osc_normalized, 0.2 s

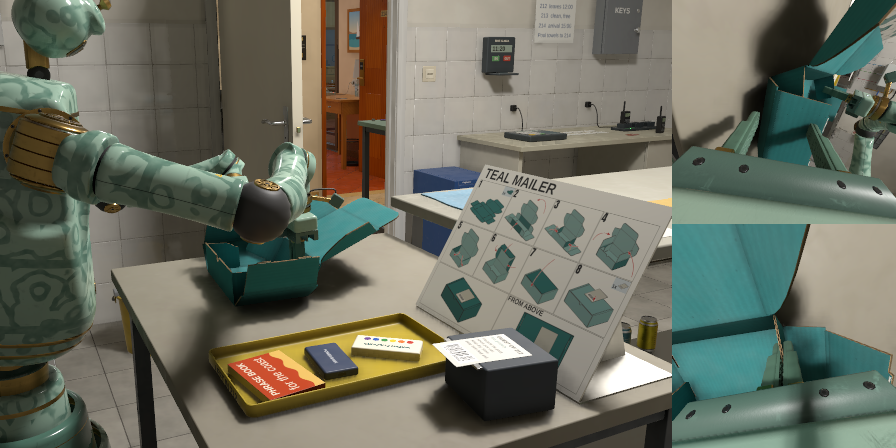R 527 -126 59, 6 3 -100, -1 -100 -3, 2. L 519 155 79, -6 -83 -56, -4 -55 83, 67. Base. Camera 13 -1315 478, 44 87 -25, 89 -45 0

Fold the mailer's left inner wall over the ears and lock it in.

[-0.059, 0.018, -0.032, -0.054, -0.268, -0.098, 1.00, -0.015, -0.154, -0.015, -0.198, -0.005, 0.036, -0.15, 0.000, 0.000, 0.000]
